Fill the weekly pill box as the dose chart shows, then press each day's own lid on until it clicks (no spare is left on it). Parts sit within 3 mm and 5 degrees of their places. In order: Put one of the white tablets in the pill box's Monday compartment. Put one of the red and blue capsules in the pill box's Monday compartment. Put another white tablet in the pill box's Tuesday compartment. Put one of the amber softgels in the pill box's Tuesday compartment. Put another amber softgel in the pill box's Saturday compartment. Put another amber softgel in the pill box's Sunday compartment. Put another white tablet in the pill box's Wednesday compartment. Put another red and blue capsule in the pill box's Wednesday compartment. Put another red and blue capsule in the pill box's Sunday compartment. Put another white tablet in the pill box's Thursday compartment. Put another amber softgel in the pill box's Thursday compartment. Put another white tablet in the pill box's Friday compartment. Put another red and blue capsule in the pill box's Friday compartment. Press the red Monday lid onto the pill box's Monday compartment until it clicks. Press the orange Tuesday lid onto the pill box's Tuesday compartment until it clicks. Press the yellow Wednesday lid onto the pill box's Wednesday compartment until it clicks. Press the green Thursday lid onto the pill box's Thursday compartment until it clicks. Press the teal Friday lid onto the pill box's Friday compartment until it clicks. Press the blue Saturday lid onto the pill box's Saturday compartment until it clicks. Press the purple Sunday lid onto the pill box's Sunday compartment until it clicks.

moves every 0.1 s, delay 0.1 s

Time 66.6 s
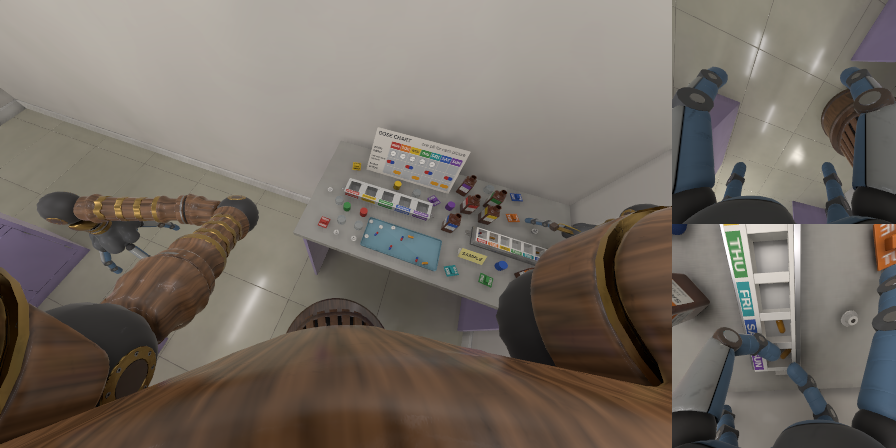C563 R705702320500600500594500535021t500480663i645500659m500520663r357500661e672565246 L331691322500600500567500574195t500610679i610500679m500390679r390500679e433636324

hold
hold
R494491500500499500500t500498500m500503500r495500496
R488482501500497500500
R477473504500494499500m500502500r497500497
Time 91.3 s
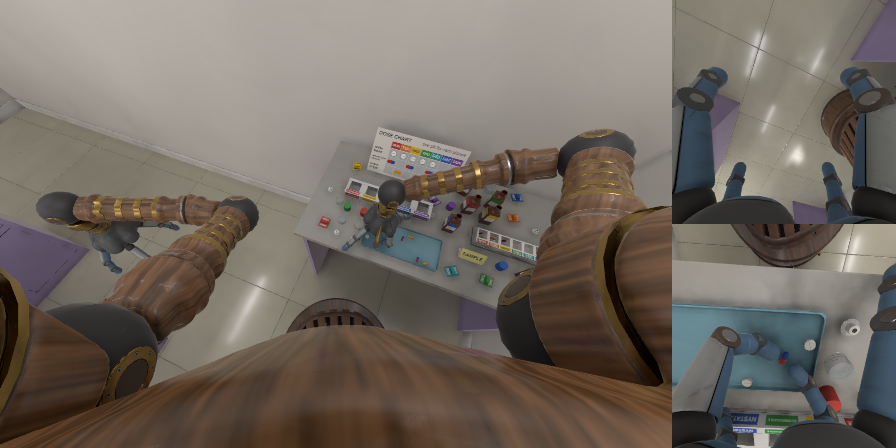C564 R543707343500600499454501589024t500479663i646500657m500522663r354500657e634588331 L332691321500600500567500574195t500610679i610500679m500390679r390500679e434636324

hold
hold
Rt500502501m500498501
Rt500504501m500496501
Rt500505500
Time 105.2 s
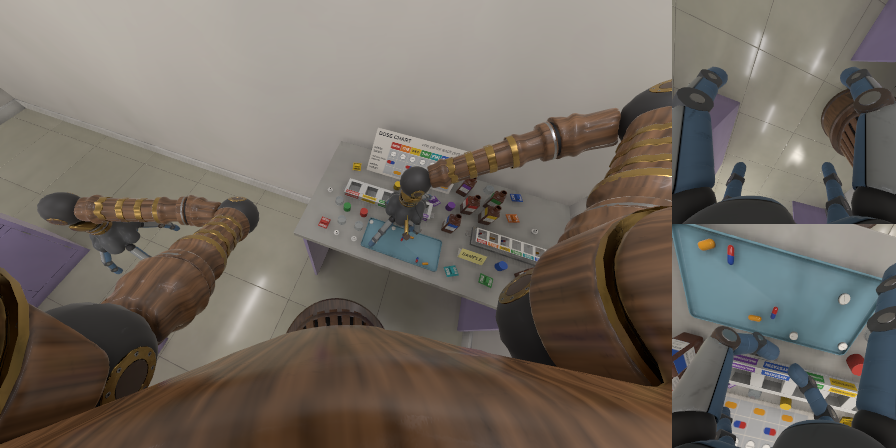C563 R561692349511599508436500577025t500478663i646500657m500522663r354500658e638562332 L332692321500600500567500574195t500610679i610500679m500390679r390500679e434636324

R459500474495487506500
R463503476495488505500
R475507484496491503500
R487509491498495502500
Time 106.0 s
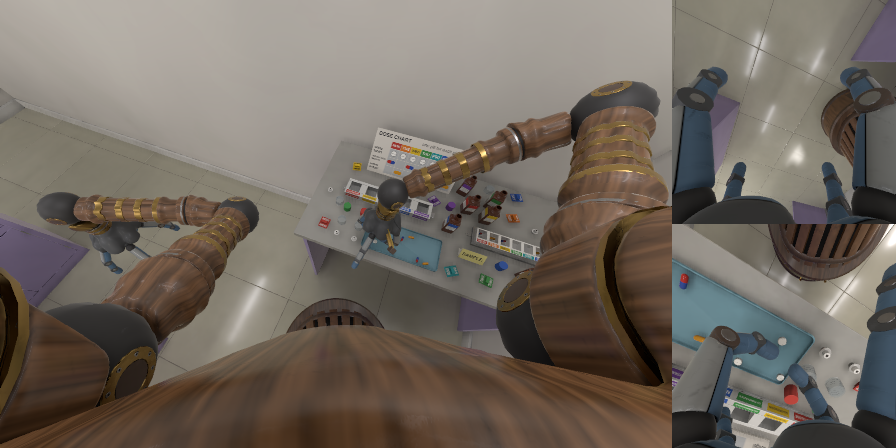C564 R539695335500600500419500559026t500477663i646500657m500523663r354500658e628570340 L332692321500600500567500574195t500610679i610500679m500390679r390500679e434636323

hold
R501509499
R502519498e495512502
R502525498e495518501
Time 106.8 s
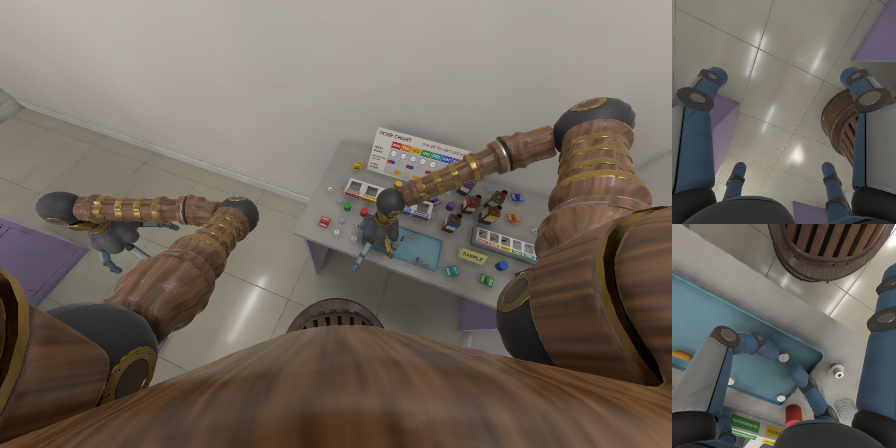C564 R540707335500600500419500559026t500477663i646500657m500523663r354500658e626578340 L332691321500600500567500574195t500610679i610500679m500390679r390500679e434636323

hold
hold
Rt500503500m500498501
Rt500505500m500496500
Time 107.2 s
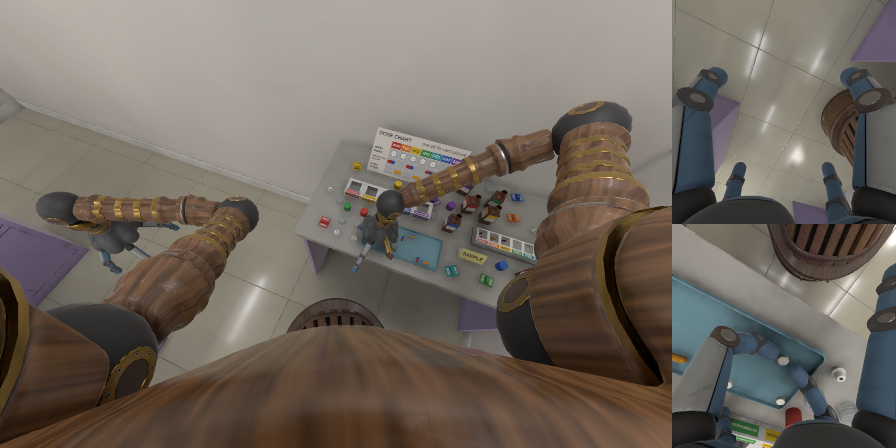C563 R540708335500600500419500559026t500477663i646500657m500522663r354500658e626579340 L332691321500600500567500574195t500610679i610500679m500390679r390500679e434636324

Rt500505500m500495500
Rt500505500m500495500
Rt500505500m500495500
Rt500505500m500495500
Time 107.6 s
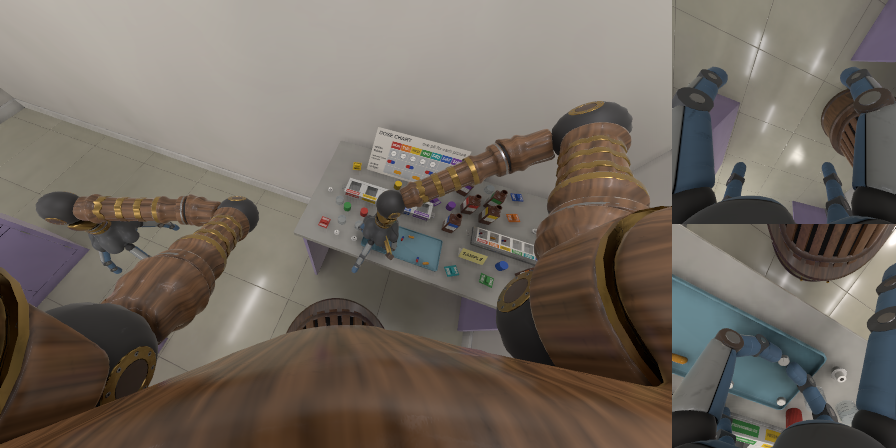C563 R540708335500600500419500559016t500483663i646500657m500518663r354500658e626579340 L332691321500600500567500574195t500610679i610500679m500390679r390500679e434636324

Rt500505500m500495500
R500501499t500501499i499500501m500498498r502500502
R500501499t500501498i496500504m500498497r507500506
R500497499i494500505r508500506
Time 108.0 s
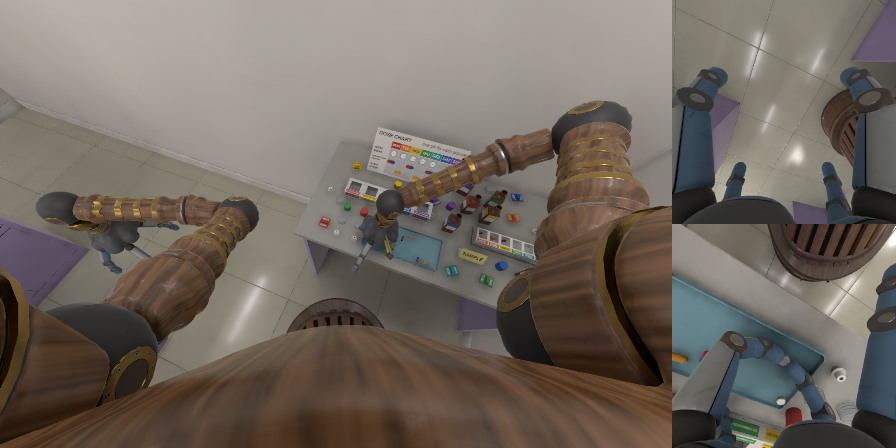C563 R540708335500600500419500559010t500486664i646500657m500516664r354500658e626579340 L332691322500600500567500574195t500610679i610500679m500390679r390500679e434636324

R500491499i494500505r507500506
R500484499i495500504m500498499r507500505
R500480499i495500504m500498500r506500504
R500480499r503500502
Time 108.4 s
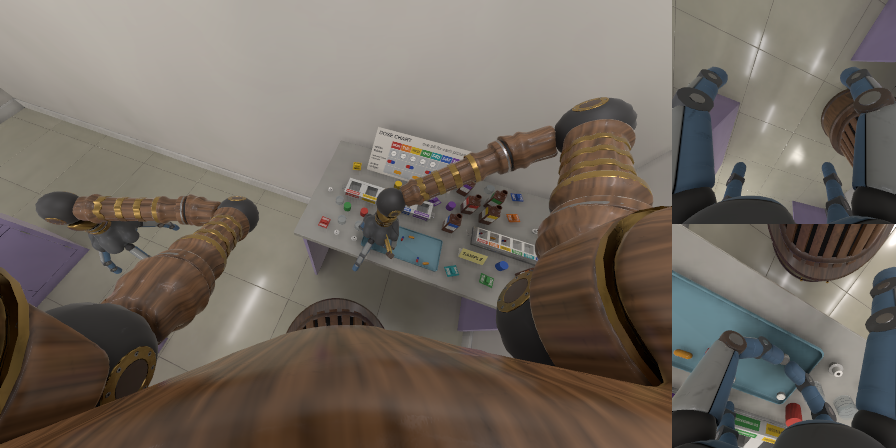C564 R540704335500600500420500559010t500486662i640500663m500515662r363500665e627576340 L332691321500600500567500574195t500610679i610500679m500390679r390500679e434636323

R501485499i497500502r502500501
R501492499i498500501
Ri498500501r502500501
Ri497500502
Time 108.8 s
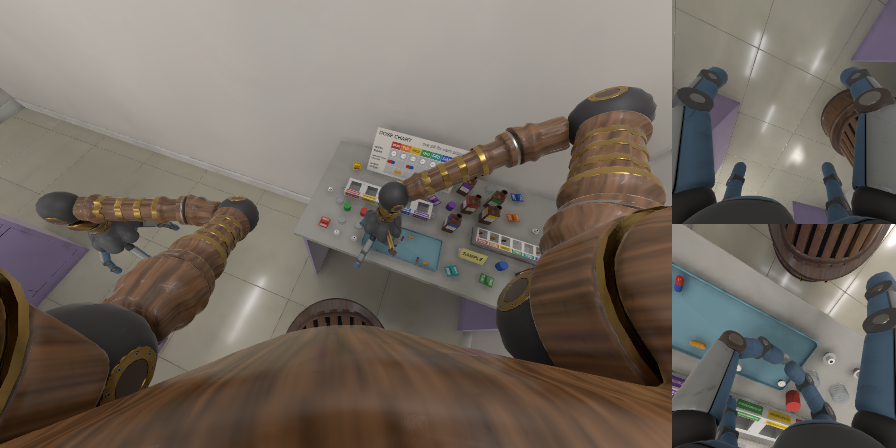C563 R540698335500600500420500559010t500486662i635500666m500515662r368500668e628572340 L332691321500600500567500574195t500610679i610500679m500390679r390500679e434636324

Ri497500502
R501498499
R508495497e504491498
R518491495
R531486492
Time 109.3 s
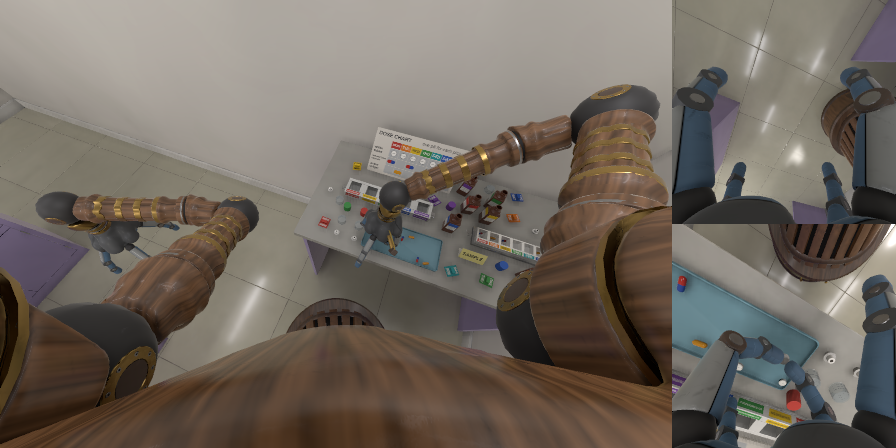C564 R542697334500600500419500559010t500486662i632500668m500515663r369500668e629570339 L332691321500600500567500574195t500610679i610500679m500390679r390500679e434636323

R542482490
R547479489e533461469
R548478489
R548478490
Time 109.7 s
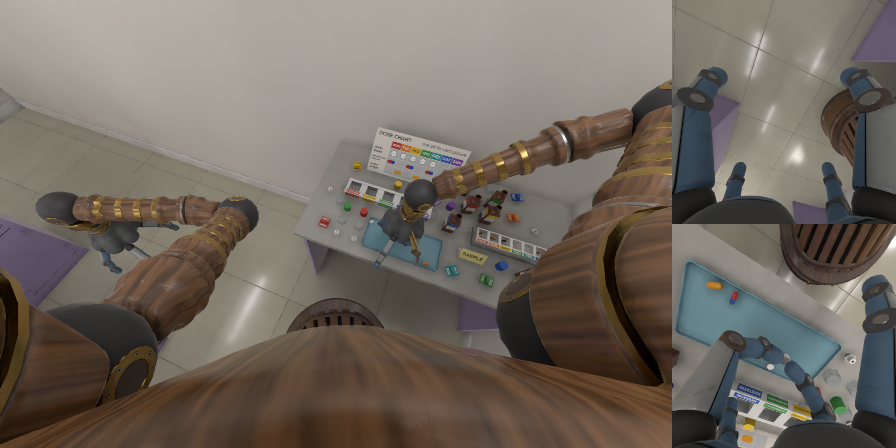C564 R558690331500600500419500559010t500486662i632500668m500515663r369500668e642558328 L332691321500600500567500574195t500610679i610500679m500390679r390500679e434636323

R548478490m500498498
R548476490e517453461
R548477490e512450462
R548482490m500498499e514463456
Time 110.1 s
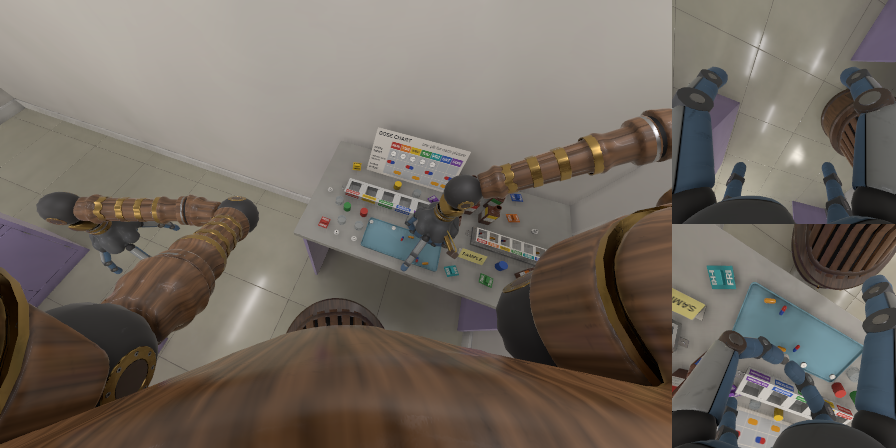C563 R579680327500600500419500559010t500486662i632500668m500515662r369500668e653538310 L332692322500600500567500574195t500610679i610500679m500390679r390500679e434636324

R549487491t500502499e523484443
R550494492e528504434
R553501492e527517432
R553507492e521518439
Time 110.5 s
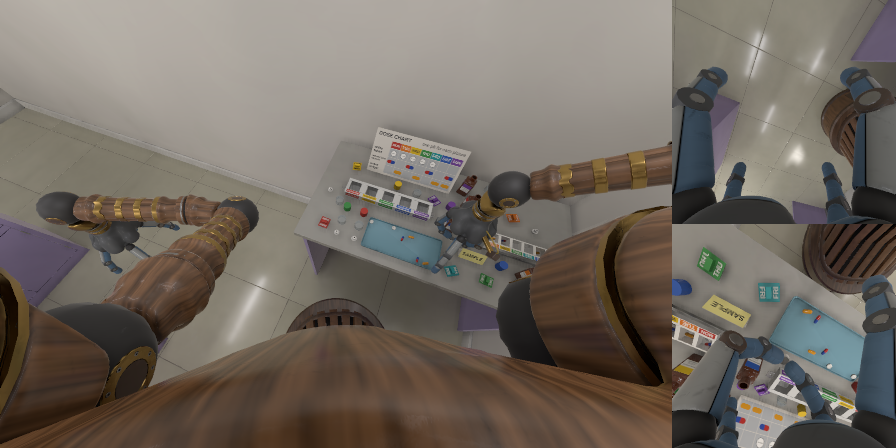C563 R601674324500600500419500559010t500486662i632500668m500515662r369500668e663529285 L332691322500600500567500574195t500610679i610500679m500390679r390500679e434636324

R552508493
R552510494
R551510496
R551511497
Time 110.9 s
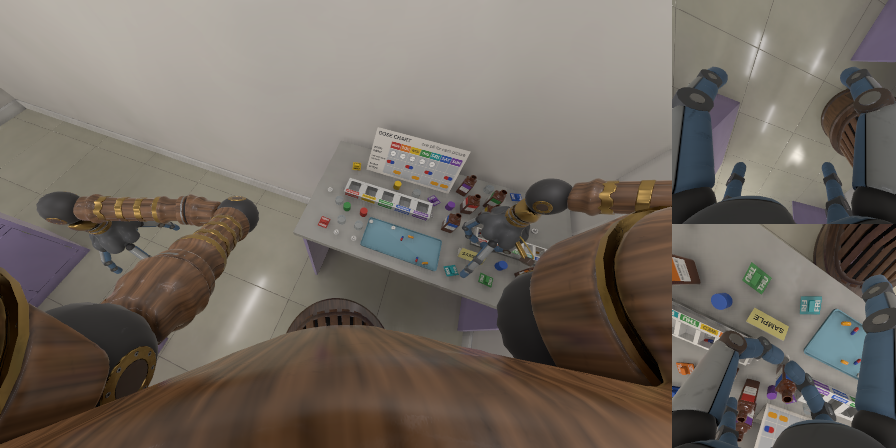C563 R624678321500600500419500559010t500486662i632500668m500515662r369500668e668532264 L331691322500600500567500574195t500610679i610500679m500390679r390500679e434636324

R552512497
R552514499e502506493
R550517502e503511498
R548519505e504518501
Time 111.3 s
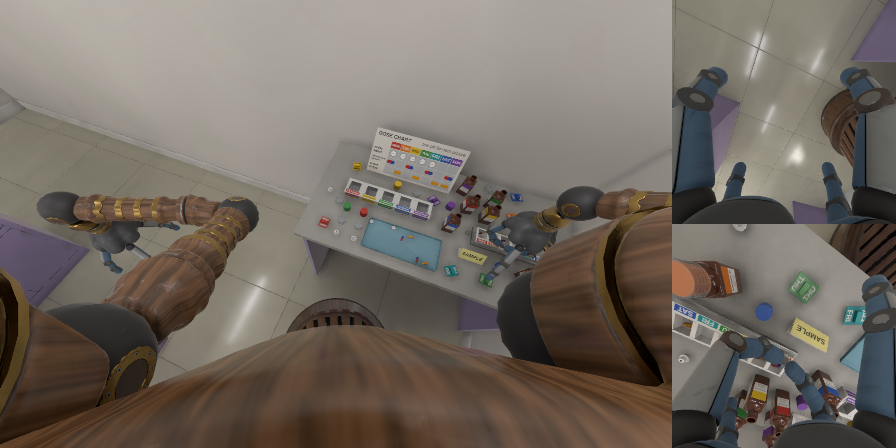C563 R648684321500600500419500559010t500486662i632500668m500515662r369500668e669533257 L331691322500600500567500574195t500610679i610500679m500390679r390500679e434636324

R546522507
R542524511
R536526513
R523522511
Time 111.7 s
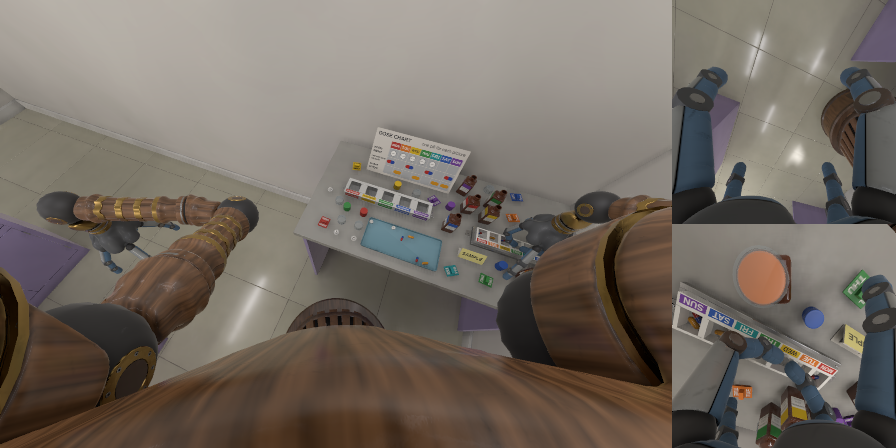C563 R668694324499600499419500559010t500486662i632500668m500515662r369500668e671544257 L331691322500600500567500574195t500610679i610500679m500390679r390500679e434636324

R511517507t500501500e501517511
R503508503m500499500
Rt500499500m500501500
R499499499m500502500
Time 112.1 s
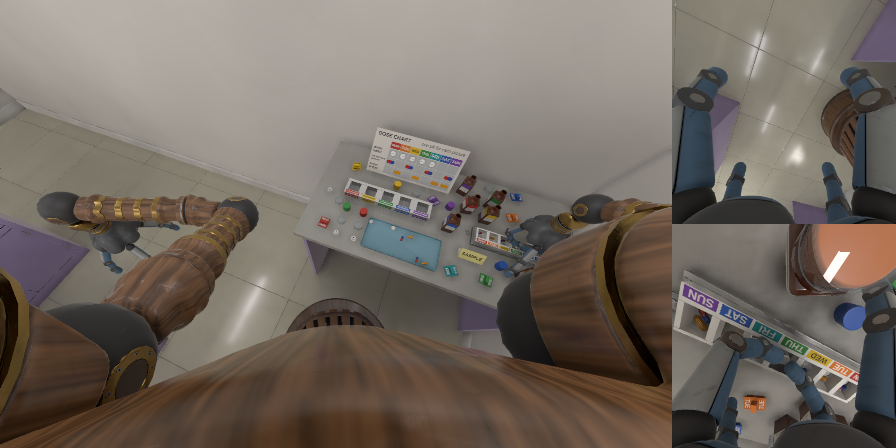C563 R675702328500600499419500559009t500486663i632500669m500515663r369500668e672552260 L331692322500600500567500574195t500610679i610500679m500390679r390500679e433636324

Rt500497500m500503500
Rt500493500i507500495m500506500r493500495
Ri510500492r490500493
Ri511500492r490500493
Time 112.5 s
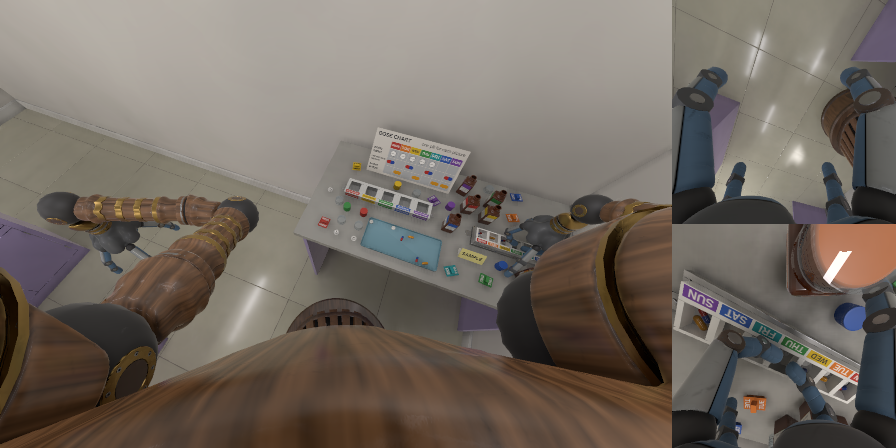C563 R675702328500600500419500559016t500483663i633500668m500518662r367500668e672552260 L331692322500600500567500574195t500610679i610500679m500390679r390500679e434636324

Ri508500494r492500494
Ri505500496r495500496
Rr497500497
Rr498500498
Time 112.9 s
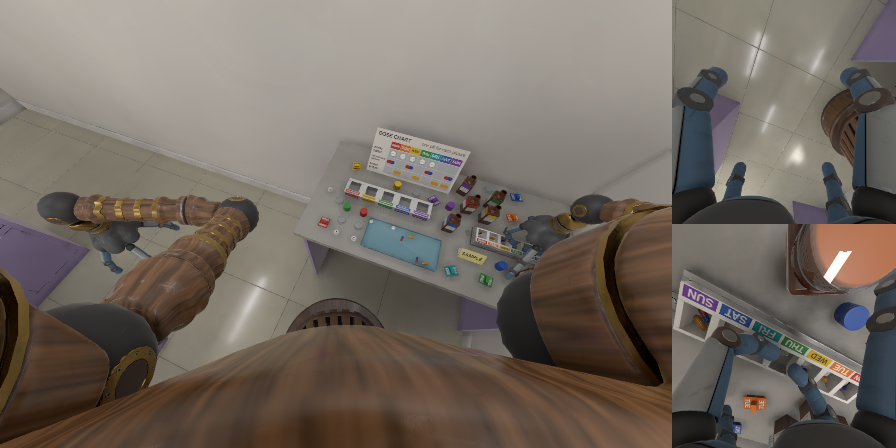C563 R675702328500600500419500559023t500479663i645500659m500522663r356500659e672552260 L331692322500600500567500574195t500610679i610500679m500390679r390500679e434636324

Ri502500498
R498498499t500502500i502500498m500498500
R494493500500502500500t500501499i501500499m500498499r501500501
R488486501500504500500t500501500i502500498m500499500r499500500
R476482502500508500500t500501499i502500498m500498499r501500501
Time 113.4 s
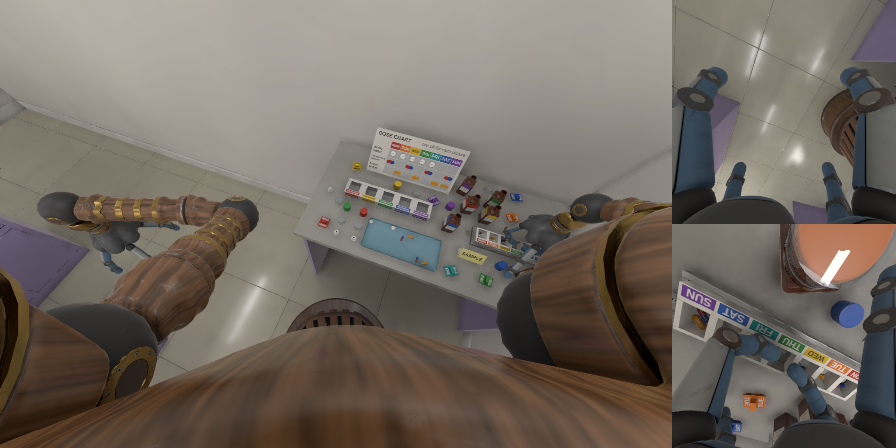C563 R674701328500600500421500561021t500480662i643500660m500520662r355500658e672551260 L331691322500600500567500574195t500610679i610500679m500390679r390500679e433636324

R463480503500513500500t500500501m500500501r500500499e496479512
R455480504500516500500t500501500i502500498m500498499r501500501e496482513
R452481505500516500500t500500501i504500496m500500501r496500496e499496502
R451482505500517500500r495500496e501503498
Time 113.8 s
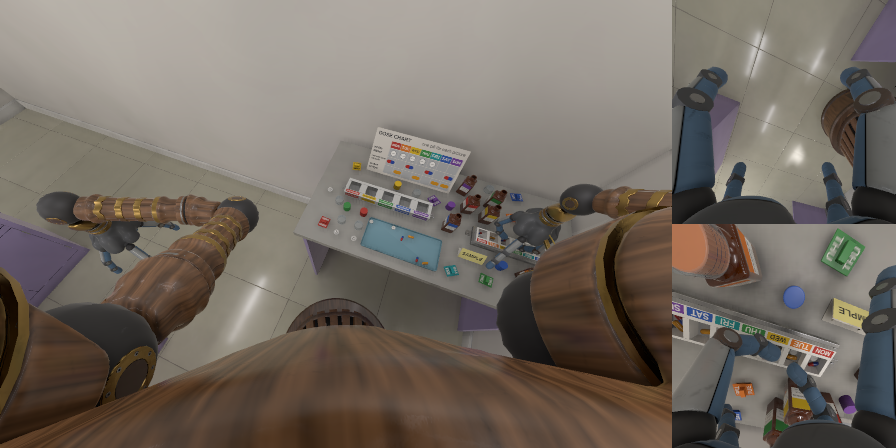C563 R658692330501600500434501575019t500480662i642500661m500519662r357500661e671543263 L331691322500600500567500574195t500610679i610500679m500390679r390500679e434636324

R451482504500517501500e499500506
R451483505500517501500i503500497r498500498
R450484506500517501500
R450484505500517500500
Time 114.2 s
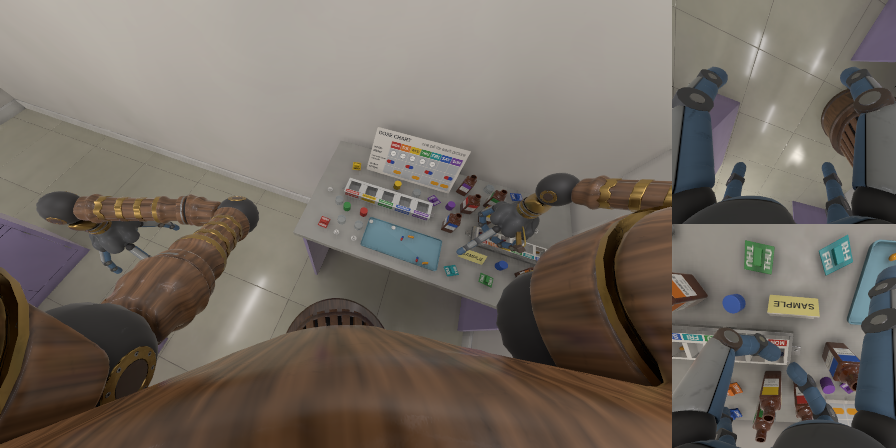C563 R636685333500600500456500590020t500480663i642500661m500520663r354500657e670542265 L331691322500600500567500574195t500610679i610500679m500390679r390500679e434636324

R450486505500517500500i503500497e497505522
R449494505500518501500e497514526
R449502504499518501500i503500497e498523528
R450508505500517500500i503500497e497532530
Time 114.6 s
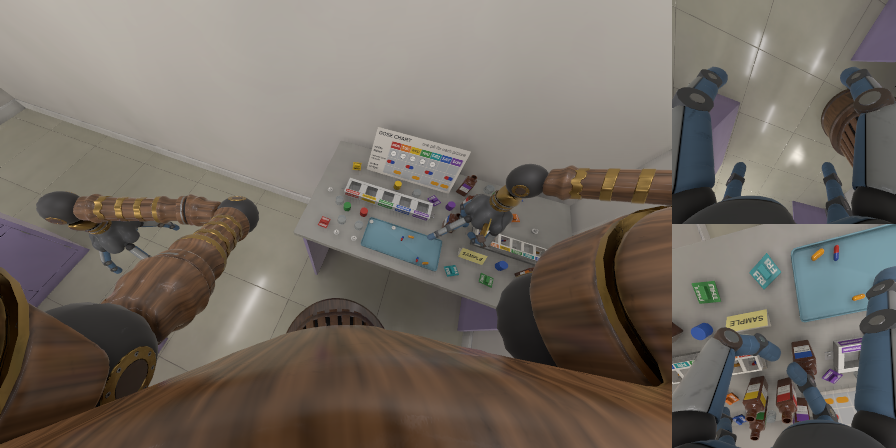C563 R614681335500600500482500598020t500480663i641500662m500520663r354500657e670545273 L332691322500600500567500574195t500610679i610500679m500390679r390500679e434636324

R450512505500517500500i503500497e494537533
R450515505500518501500i503500497e492541533
R450515505500517500500i507500494 Le500498503
R453515504500516500500
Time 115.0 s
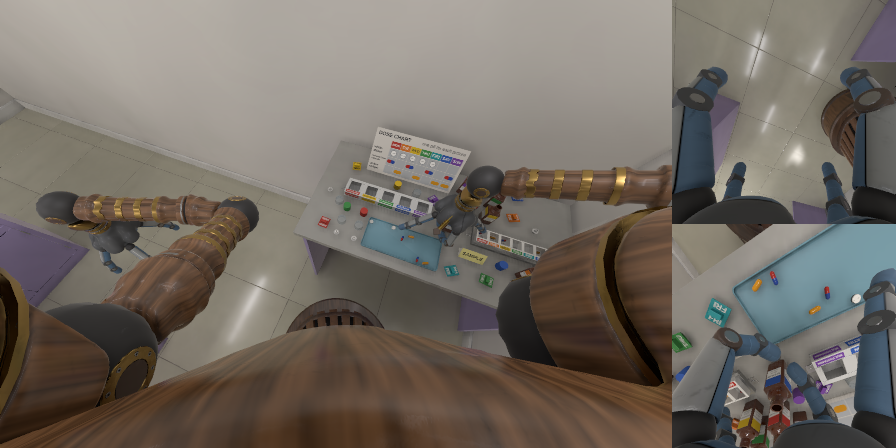C563 R593686338500600499509501600020t500480663i639500664m500520663r354500657e667560286 L332691322500600500567500574195t500610679i610500679m500390679r390500679e434636324

R458515503501514500500i508500493
R471515502501510500500i503500497
R485513500501505500500
R494508499500502501500
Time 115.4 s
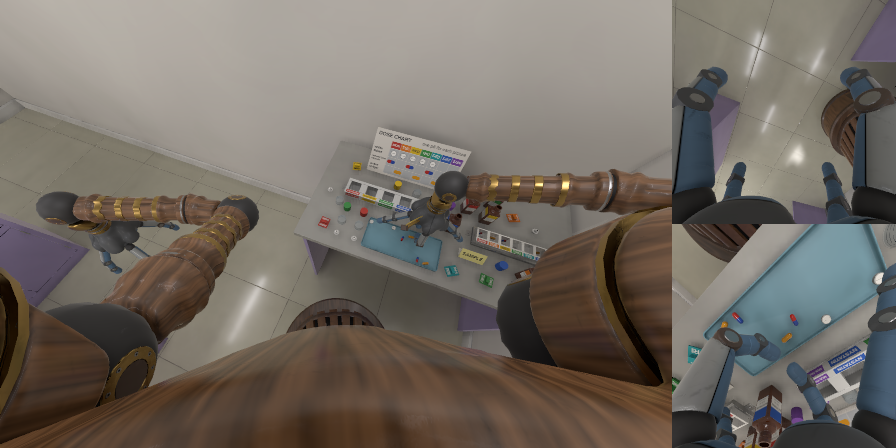C563 R578693339501600500527500596020t500480663i646500658m500520663r354500657e662577297 L332691322500600500567500574195t500610679i610500679m500390679r390500679e434636324

hold
hold
hold
R499508499500501500500
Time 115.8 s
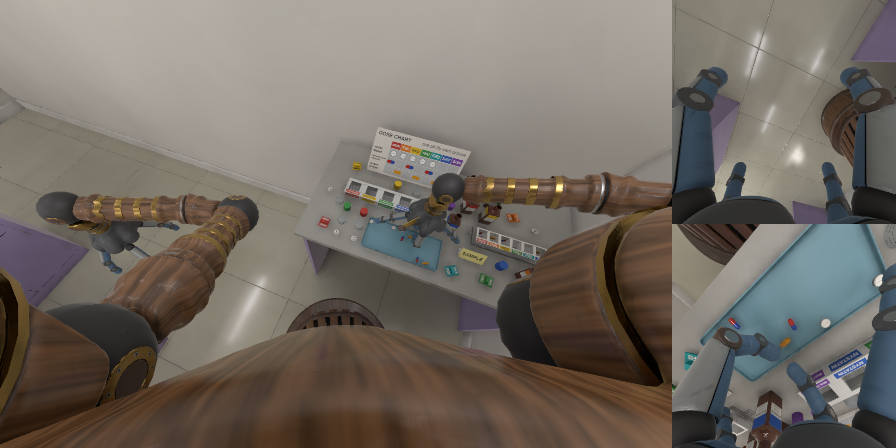C563 R577695339500600499528501596020t500480663i646500657m500520663r354500657e661580297 L332691322500600500567500574195t500610679i610500679m500390679r390500679e434636324

R499518499
R499523499501501500500
R499524499e494516503
R499519498
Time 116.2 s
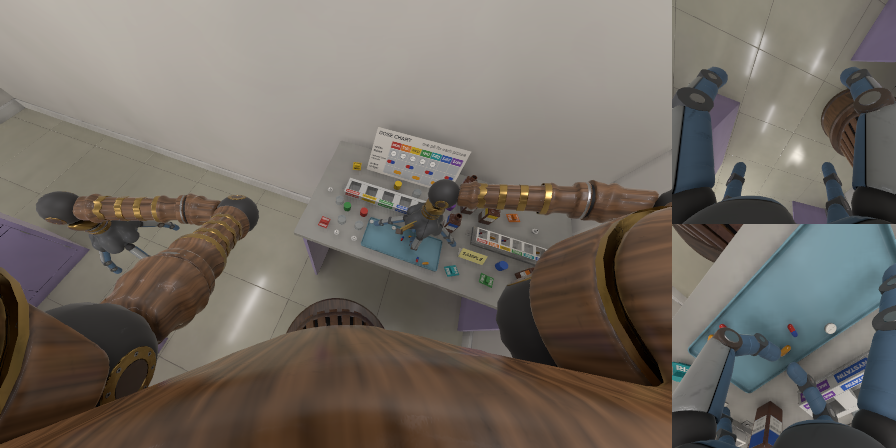C563 R576703339500600500529500596020t500480663i646500657m500520663r354500657e660585297 L332691322500600500567500574195t500610679i610500679m500390679r390500679e434636324

R500512498
R499506495
R498504493m500502501
R498503494m500503502
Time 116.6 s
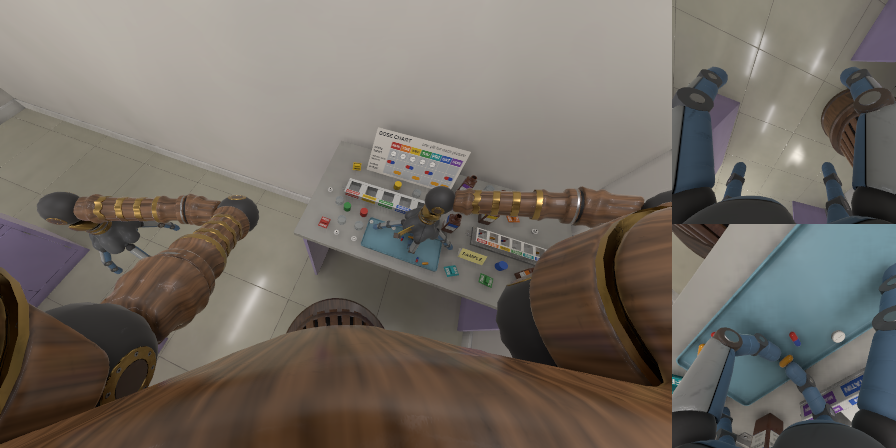C563 R576708338500600500529500596018t500480663i646500657m500518661r354500657e659589297 L332692322500600500567500574195t500610679i610500679m500390679r390500679e434636324

hold
Rm500503503
Rt500503500m500501503
Rt500505500m500498502
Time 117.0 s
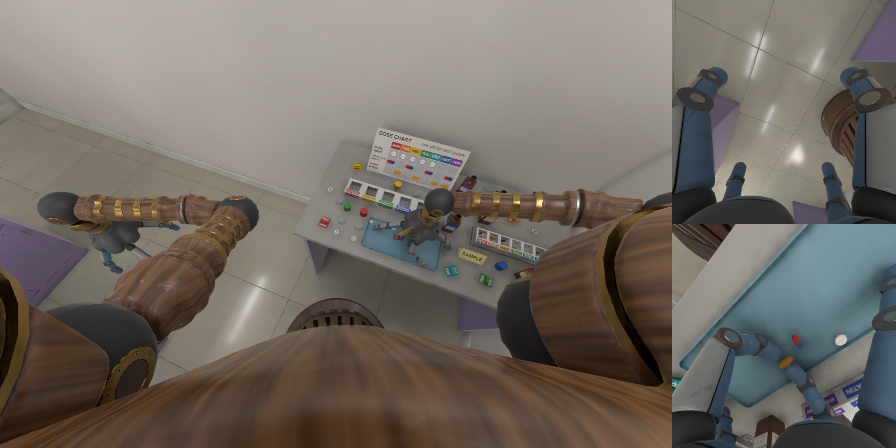C563 R576708338500600501529499596018t500480663i646500657m500518661r354500657e659590297 L332692322500600500567500574195t500610679i610500679m500390679r390500679e434636324

Rt500505500m500497502
Rt500505500m500497501
Rt500505500m500503501
Rt500505500
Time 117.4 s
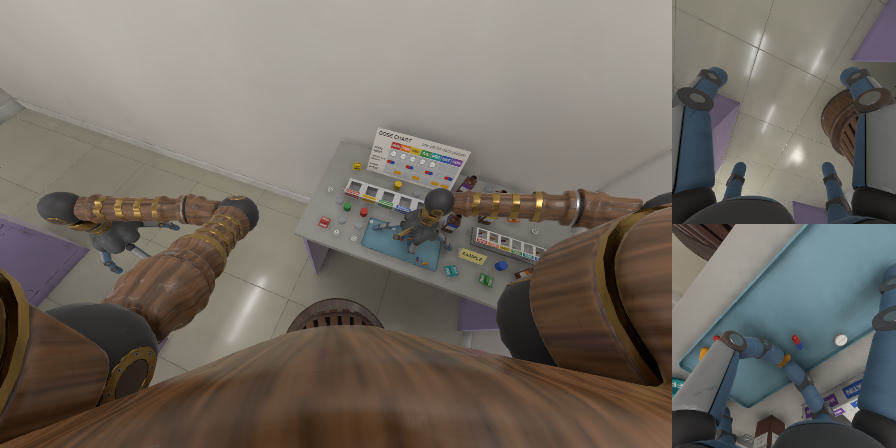C563 R576708337500600501529499596008t500487663i646500657m500514662r354500657e659590297 L332692322500600500567500574195t500610679i610500679m500390679r390500679e434636324

Rt500505500
Rt500500499m500501501
Rt500500499i496500503m500498500r504500503
Ri493500506r507500506
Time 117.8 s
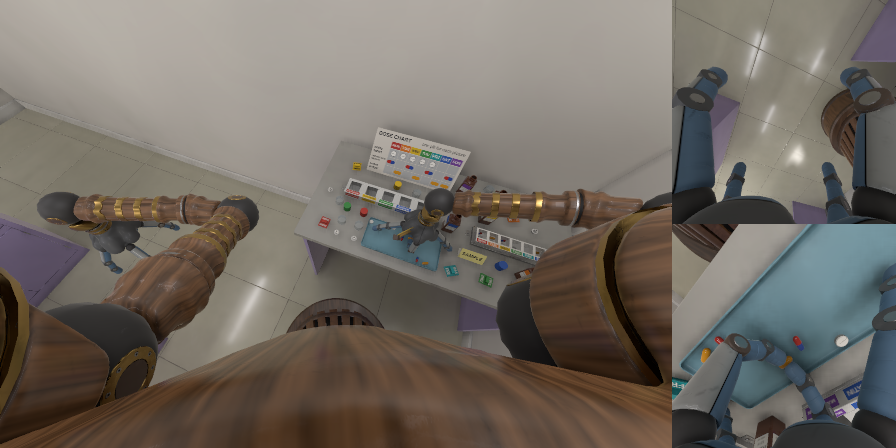C563 R576708337500600500529500596006t500490663i646500657m500515661r354500658e659590297 L332692322500600500567500574195t500610679i610500679m500390679r390500679e434636324

R500500499i492500506r508500506
R500496499i493500505r507500506
R500491499i493500505r507500505
R500484499t500502499r506500504
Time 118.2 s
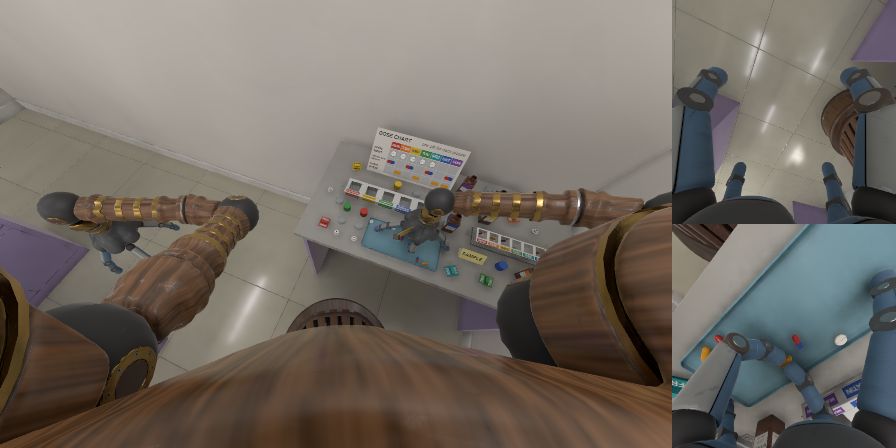C563 R576707337500600500529500596006t500489663i637500665m500515662r363500665e659589297 L332692322500600500567500574195t500610679i610500679m500390679r390500679e434636324

R500479499i496500503
R499480499m500498499
R499485499
R499492499i499500501
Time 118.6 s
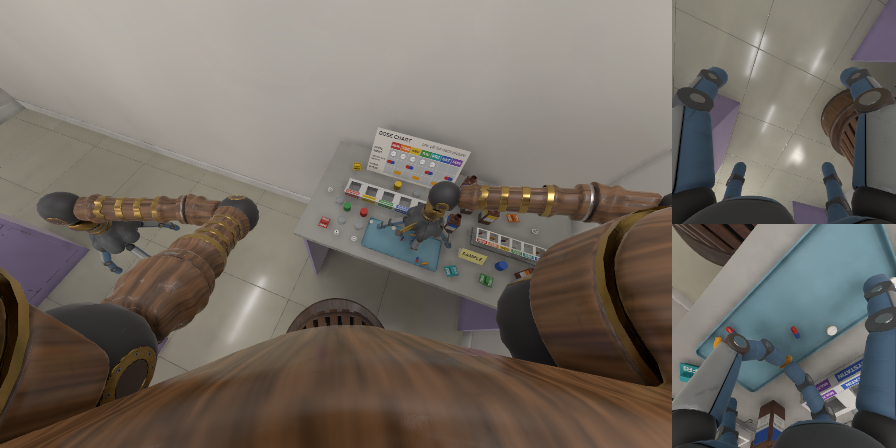C563 R576700337500600500529500596005t500490662i632500668m500515662r368500668e661585296 L332692322500600500567500574195t500610679i610500679m500390679r390500679e434636324

R500497499
Re498497505
hold
hold
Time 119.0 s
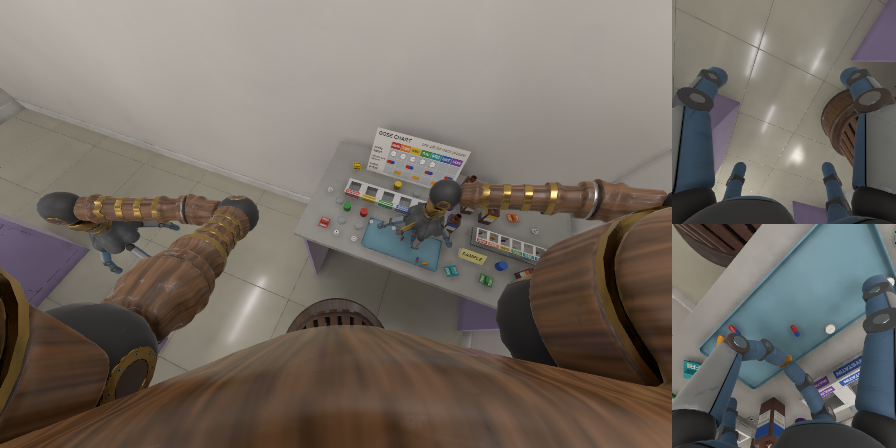C563 R576698337500600500529500596005t500490662i632500668m500515662r368500668e661583296 L332692322500600500567500574195t500610679i610500679m500390679r390500679e434636324

R508496497
R518493495500499500500
R529489493500498500500
R539486491500498500500
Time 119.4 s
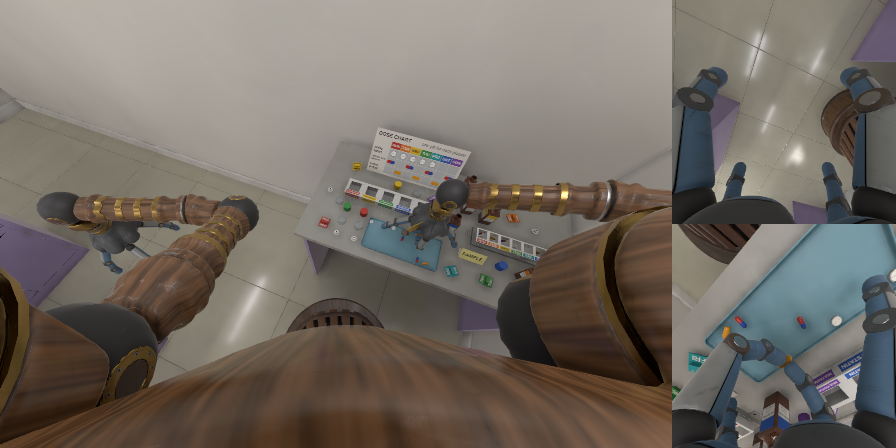C563 R581697336500600500528500596005t500490662i632500668m500515662r368500668e663580293 L332692322500600500567500574195t500610679i610500679m500390679r390500679e434636324

R545483489500497500500e515463468
R547483489500496500500e512460469
R547483490500496500500
R548485490499497500500
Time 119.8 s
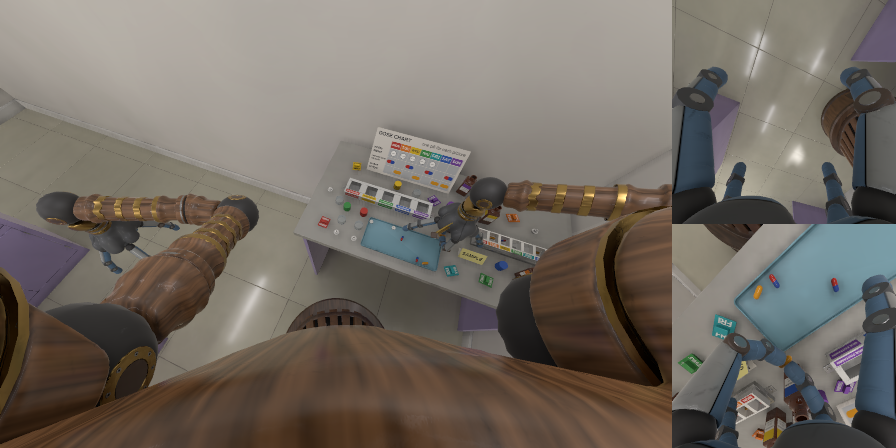C563 R601689332500600500523500597005t500490662i632500668m500515662r368500668e669564279 L331691322500600500567500574195t500610679i610500679m500390679r390500679e434636324

R549491490499497500500
R550497491500496499500e503476474
R551502492500495499500e502480478
R551503493500495499500t500501500m501497498e501486480
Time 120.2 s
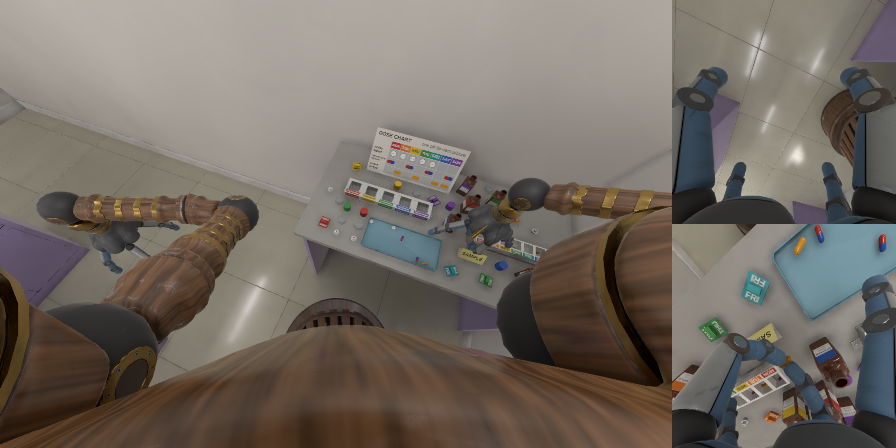C563 R623687328500600500517500598005t500490662i632500668m500515662r368500668e672552265 L331691322500600500567500574195t500610679i610500679m500390679r390500679e434636325

R550504494500495500500e500490484
R550505494500495500500e500493486
R550506496500495500500e500498490
R550507498500494499500e501502491
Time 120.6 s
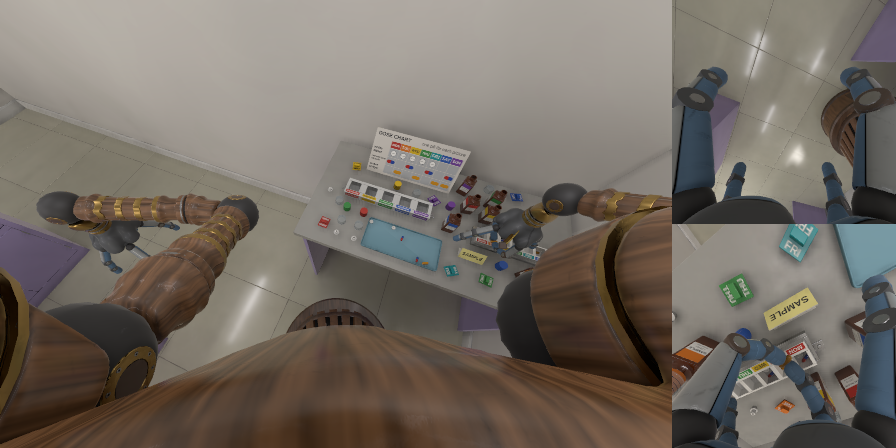C563 R645689326499600499509501600005t500490663i632500668m500514661r368500668e672546256 L331691322500600500567500574195t500610679i610500679m500390679r390500679e434636324

R549510501501493499500e501508496
R547513504501492499500e501512501
R542517508500492499500
R535519511500492499500
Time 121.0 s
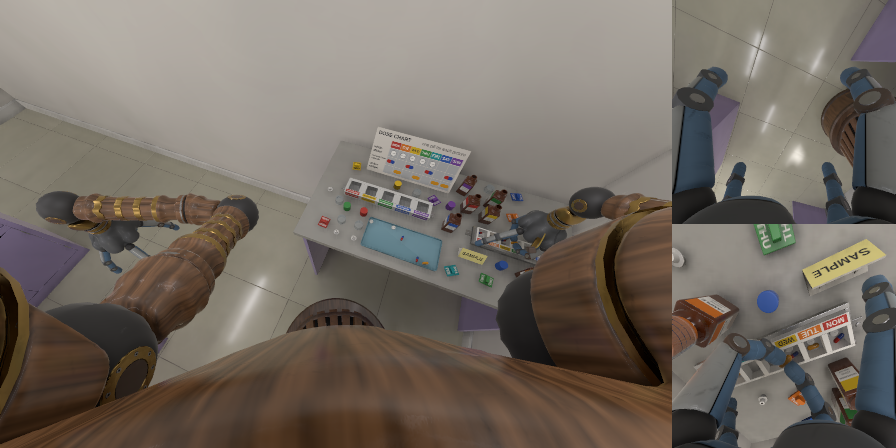C563 R667694328499600500498500600005t500490663i632500668m500514661r368500668e672549254 L331691322500600500567500574195t500610679i610500679m500390679r390500679e434635325

R523518509500494499500
R511514505500497499500m499498499
R503507502t500501500m500499500
Rt500499500m500501500
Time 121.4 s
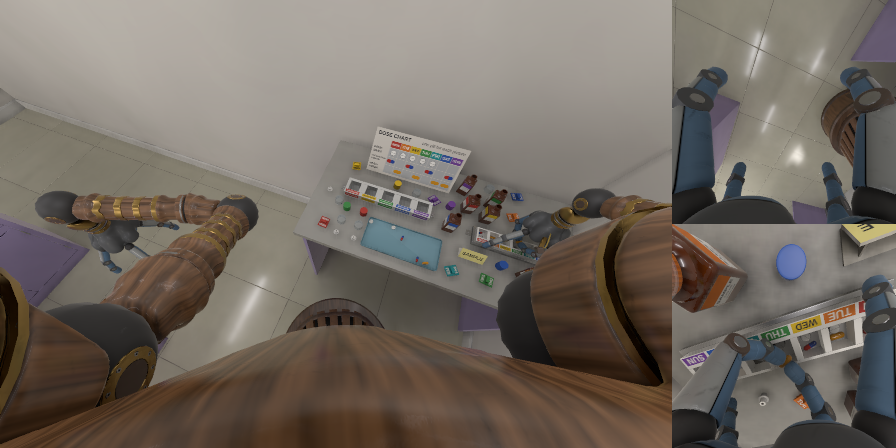C563 R676701331499600499491501600005t500490663i632500668m500514661r368500668e672558256 L331691322500600500567500574195t500610679i610500679m500390679r390500679e433635325

Rt500498500
Rt500497500m500502500
Rt500497500m500503500
R499499499t500492499i504500497m500506500r496500497
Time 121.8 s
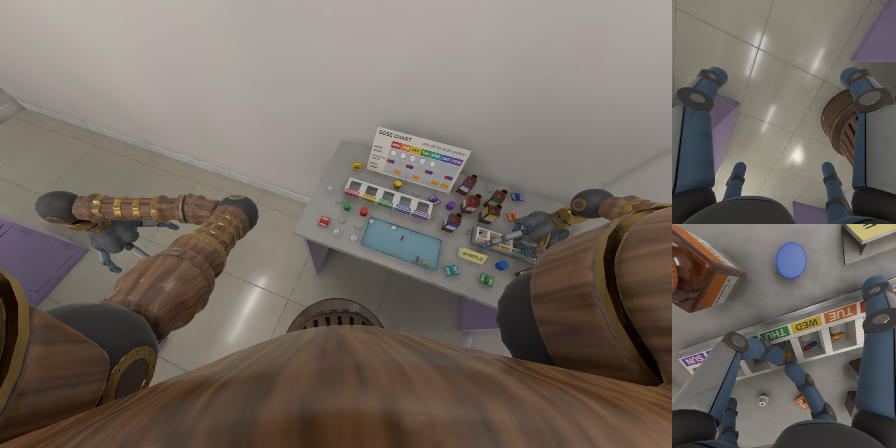C563 R676701331500600499491501600009t500487664i632500668m500516662r368500668e673558257 L331691322500600500567500574195t500610679i610500679m500390679r390500679e434635325

Ri509500494m500504501r491500494
Ri511500492m500502501r490500493
Ri509500493r491500493
Ri505500496
